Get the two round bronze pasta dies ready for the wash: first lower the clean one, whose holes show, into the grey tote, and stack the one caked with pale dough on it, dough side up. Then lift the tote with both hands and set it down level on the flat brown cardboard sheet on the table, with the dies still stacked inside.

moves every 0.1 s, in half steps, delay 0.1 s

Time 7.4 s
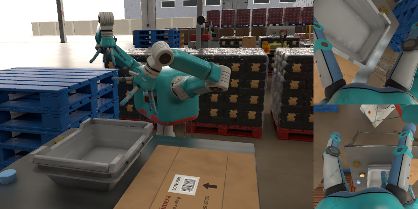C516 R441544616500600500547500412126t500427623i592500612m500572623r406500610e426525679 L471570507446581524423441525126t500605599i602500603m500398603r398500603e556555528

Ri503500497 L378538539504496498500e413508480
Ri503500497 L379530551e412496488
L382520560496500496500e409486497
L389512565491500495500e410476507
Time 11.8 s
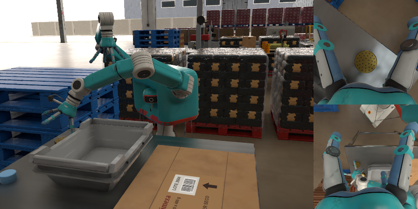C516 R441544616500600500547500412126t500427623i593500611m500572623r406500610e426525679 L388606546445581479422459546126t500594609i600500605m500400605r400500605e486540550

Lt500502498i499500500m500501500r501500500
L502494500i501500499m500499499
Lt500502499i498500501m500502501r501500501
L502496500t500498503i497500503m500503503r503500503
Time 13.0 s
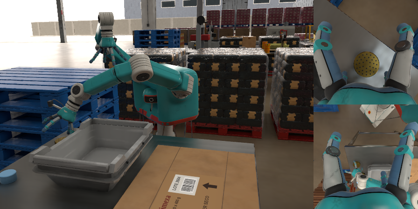C516 R441544616500600500547500412126t500427623i593500611m500572623r406500610e426525679 L387614545445581479421459546126t500580619i582500618m500417617r417500617e483544550

L500512500t500491503i488500504m500512505r513500505
Lt500492501i488500502m500512503r512500503
L500502502i489500501m500511502r510500501
L500502500i488500500m500513501r513500500
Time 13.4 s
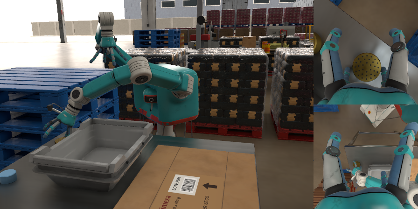C516 R441544616500600500547500412126t500427623i593500611m500572623r406500610e426525679 L386616545445581479421459546126t500569623i569500623m500428622r430500623e483545550

Lt500497500i488500500m500513500r506500500
Lt500492500i488500500m500512500r499500501
Lt500490500i488500500m500499500
Lt500491500i495500500r498500501
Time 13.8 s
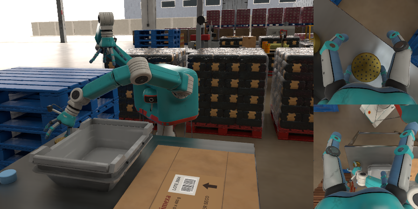C516 R441544616500600500547500412126t500427623i593500611m500572623r406500610e426525679 L386617544445581479421459546109t500562623i553500623m500440623r434500623e482546550

L502500502500500500500t500492500i495500500
Lt500493500
Lt500493500
Lt500494500
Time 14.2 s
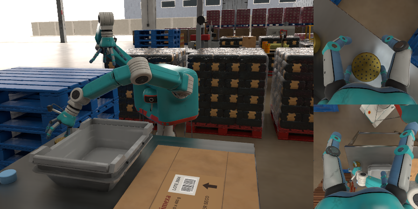C516 R441544616500600500547500412126t500427623i593500611m500572623r406500610e426525679 L386617545445581480421458546102t500553623i548500623m500437623r434500624e483546549

Lt500497501i485500499m500517502r516500503
Lt500487499i470500493m500534499r533500501
Lt500479497i461500487m500546494r547500497
Li472500489m500544494
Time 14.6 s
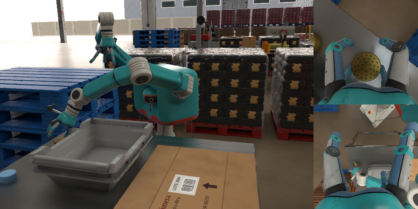C516 R441544616500600500547500412126t500427623i593500611m500572623r406500610e426525679 L387617545445581480421458546087t500542623i529500620m500442624r437500624e483546549

Lt500490498i487500495
Lt500517502i534500509m500513499r518500498
Lm500515499r521500498
Lm500517498r524500496
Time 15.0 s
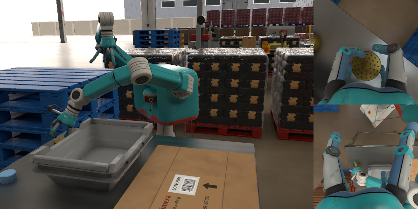C516 R441544616500600500547500412126t500427623i593500611m500572623r406500610e426525679 L386617545445581480421458546075t500531622i514500616m500442624r437500624e483546549

Lm500520498r528500497
Lm500522498r530500497
L502492502m500524499r533500498
L502490502m500527499r535500497
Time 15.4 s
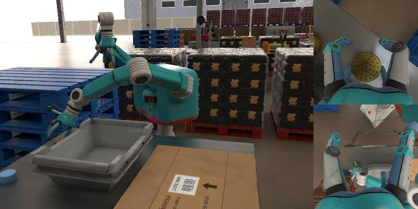C516 R441544616500600500547500412126t500427623i593500611m500572623r406500610e426525679 L386618544445581479421459546093t500547623i546500623m500441621r438500621e482546550

L502480502m500530499r537500497
L502462502m500532498r540500496
L504442504m500535498r542500495
L509424505m500538497r543500494
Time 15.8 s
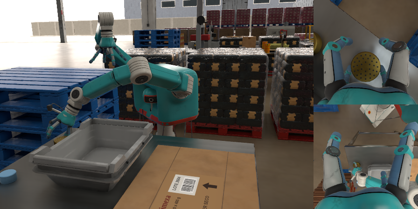C516 R441544616500600500547500412126t500427623i593500611m500572623r406500610e426525679 L386615544445581479421459546094t500547623i546500623m500439622r441500621e483545550

L511422507m500541496r544500493
L511432507m500544494r545500492
L511446505m500547493r546500491
L508460503m500549492r547500491
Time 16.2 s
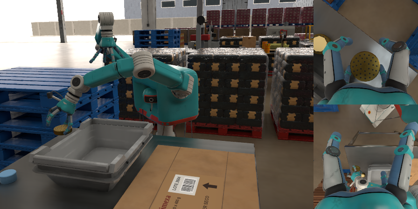C516 R441544616500600500547500412126t500427623i593500611m500572623r406500610e426525679 L388601545445581479422458546096t500547623i546500623m500438622r443500622e487539549

L506476503m500551492r547500491
Lm500553491
hold
hold
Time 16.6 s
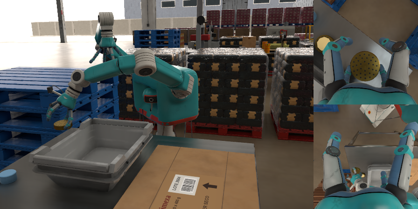C516 R441544616500600500547500412126t500427623i593500611m500572623r406500610e426525679 L388597545445581479422458546096t500547623i546500623m500438622r443500622e488537549

Lr548500490
hold
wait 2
L515472490500496500500
L529452476500490500500e528472497
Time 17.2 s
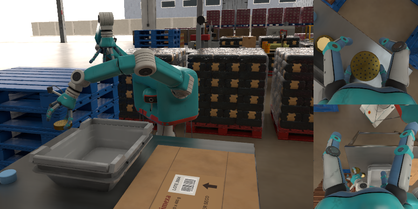C516 R441544616500600500547500412126t500427623i593500611m500572623r406500610e426525679 L388597545445581479422458546095t500547623i546500623m500439622r442500622e488537549

L546436462500486500500
L559432453500482498500
L568438442500476498500
L573454435500474500500
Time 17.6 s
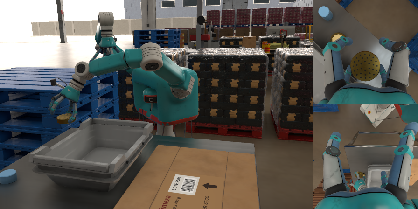C516 R441544616500600500547500412126t500427623i593500611m500572623r406500610e426525679 L397586537447580474418458538095t500547623i546500623m500439622r442500622e497530547

L579472432500472498500
L580484430502468498500e556486483
L580490430502468500500e553490486
L578492430500468500500e552498482
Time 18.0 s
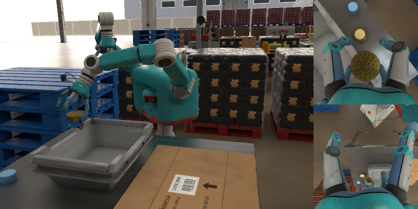C516 R441544616500600500547500412126t500427623i593500611m500572623r406500610e426525679 L413580521454581463411458519095t500547623i546500623m500439622r442500622e510527543

L580494430500468498500e551514474
L578494430500468498500
L578504430500470498500
L573514435500472500500e544526477
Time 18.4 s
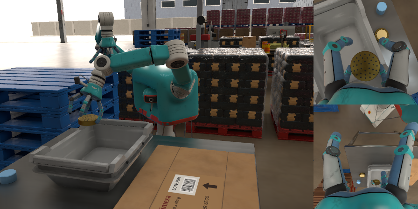C516 R441544616500600500547500412126t500427623i593500611m500572623r406500610e426525679 L432580503465580452409458495095t500547623i546500623m500439622r442500622e524529537

L564540444502474500500e533534476
L553566455502480498500e520530480
L537586471500488498500e510536479
L524592483500492500500e502540480
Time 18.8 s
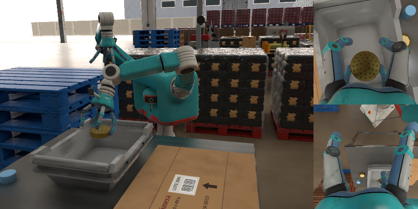C516 R441544616500600500547500412126t500427623i593500611m500572623r406500610e426525679 L444590492474581447411458480095t500547623i546500623m500439622r442500622e529534533

L519584490502494500500e496536484
L513568492502496500500e493526489
L510548497e491516493
L506530501500498500500
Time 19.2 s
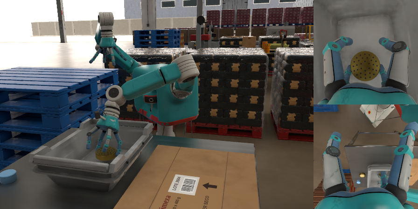C516 R441544616500600500547500412126t500427623i593500611m500572623r406500610e426525679 L448611488476581446412458476095t500547623i546500623m500439622r442500622e528543529

L504518504
L504514504
L502504502
hold
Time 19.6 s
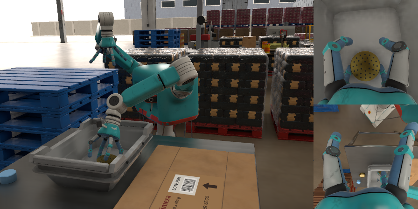C516 R441544616500600500547500412126t500427623i593500611m500572623r406500610e426525679 L449616488477580445413458476095t500547623i546500623m500439622r442500622e527544529

hold
hold
hold
hold
hold
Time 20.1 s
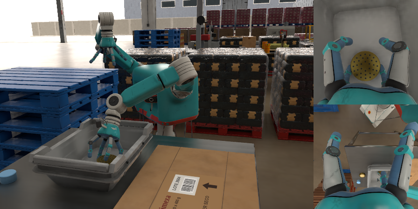C516 R441544616500600500547500412126t500427623i593500611m500572623r406500610e426525679 L449616488477581446412459476094t500547623i546500623m500440622r442500622e527544529

L502498502t500511500i512500500m500542496r540500496
Lt500519500i520500501m500535502r533500502
L502496502t500524499i523500500m500525507r524500507
Lt500520497i522500497m500518507r517500507
Lm500515506r513500505
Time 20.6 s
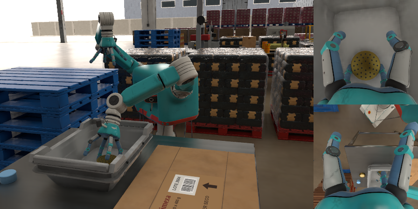C516 R441544617500600500547500412126t500427623i593500611m500572623r406500610e426525679 L449615488477581446412459475119t500571623i570500623m500439626r440500627e527544529

Lt500506498i508500497m500511504r510500503
Lt500503499m500508503r506500502
L500498498m500505501r503500500
L496478498m500502500r500500499
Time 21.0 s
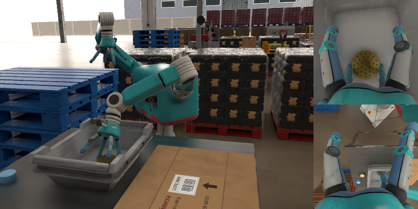C516 R441544617500600500547500412126t500427623i593500611m500572623r406500610e426525679 L449615488477581446412459475126t500577621i577500621m500438628r439500628e527544529

L490450499m500499499r497500498
L484414502m500496498r494500498
L480396504498500500500m500492497r489500496
L474392503496500500500m500487495r487500495e488466518
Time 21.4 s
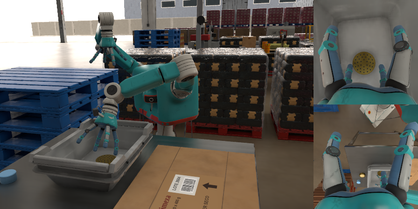C516 R441544616500600500547500412126t500427623i593500611m500572623r406500610e426525679 L446602488477581446413458475126t500578621i578500620m500436626r435500626e528541530

L466396504496500502500m500488495r489500495e476466521
L447408508494500503500m500492496
L429422512490502503500
L411444515489502505500
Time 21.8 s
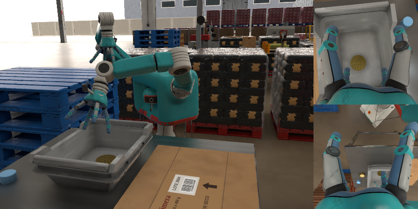C516 R441544616500600500547500412126t500427623i593500611m500572623r406500610e426525679 L436582490475578443413456477126t500578621i578500620m500424621r423500621e522535534

L401464514487500506500
L397478514485500506500
L395482516485502508500
L395484516485502508500
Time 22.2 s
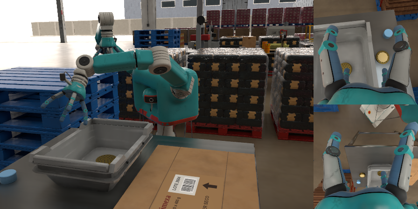C516 R441544616500600500547500412126t500427623i593500611m500572623r406500610e426525679 L414574493472572436415451482126t500578621i578500620m500423621r422500620e503534541

L395490516485502508500
L401516516485502508500
L415544512487500506500
L446574506490500503500
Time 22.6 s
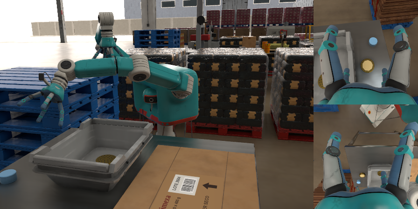C516 R441544617500600500547500412126t500427623i593500611m500572623r406500610e426525679 L392576496468563429417445489126t500578621i578500620m500423621r422500620e482543552

L474592503
L494592501
L500580502498500502500
L502558502
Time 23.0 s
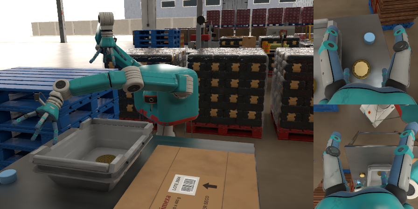C516 R441544616500600500547500412126t500427623i593500611m500572623r406500610e426525679 L386596496467560427418444490126t500578621i578500620m500423621r422500620e473556556

L502534502
L502514500
hold
L502496502
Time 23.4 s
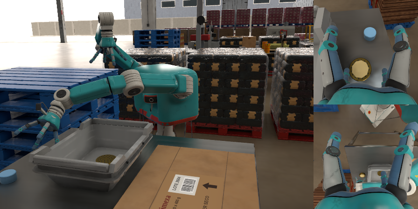C516 R441544616500600500547500412126t500427623i593500611m500572623r406500610e426525679 L386603496467560427418443491126t500578621i578500620m500423621r422500620e473559555

hold
hold
L510514499
L518530498
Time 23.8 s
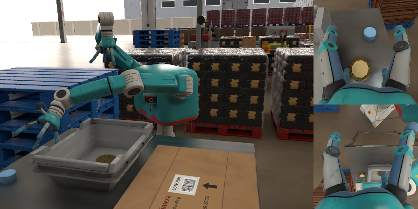C516 R441544616500600500547500412126t500427623i593500611m500572623r406500610e426525679 L387604496467560427418443491126t500578621i578500620m500423621r422500620e474559554

L526536495e516494482
L527534493e516492484
L518528496
L508522499
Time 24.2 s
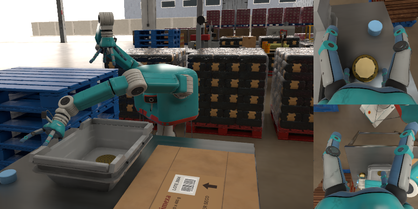C516 R441544616500600500547500412126t500427623i593500611m500572623r406500610e426525679 L391612495467560427418443491126t500578621i578500620m500423621r422500620e477559551

L502512502
hold
hold
hold
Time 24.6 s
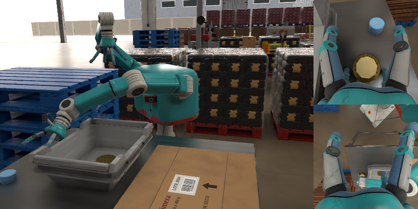C516 R441544617500600500547500412126t500427623i593500611m500572623r406500610e426525679 L392613495467560427418443491126t500578621i578500620m500423621r423500620e477559550

L500506502t500487503i491500503m500508503r508500503
L500508502t500484503i488500503m500512503r512500503
L500510500t500487502m500511502
L500508498t500496500i489500501m500511501r511500501
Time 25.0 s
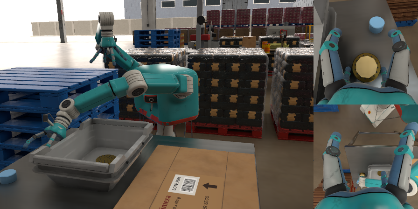C516 R441544617500600500547500412126t500427623i593500611m500572623r406500610e426525679 L391614495467560427418444491118t500564623i568500623m500433623r433500623e476560551

Lt500494500i488500500m500511500r512500500
L502502500500500500500i488500500m500511500r501500500
Lt500495500i489500500m500498500r497500500
Lt500495499i489500500
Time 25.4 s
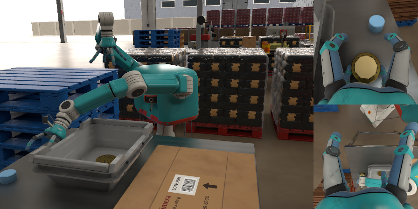C516 R441544616500600500547500412126t500427623i593500611m500572623r406500610e426525679 L391615495467560427418443490106t500558624i555500623m500438623r436500623e476560550

Lt500494500i495500500
L502500500t500493500i495500500m500499500
Lt500493500
Lt500500501i499500500m500501500r501500500
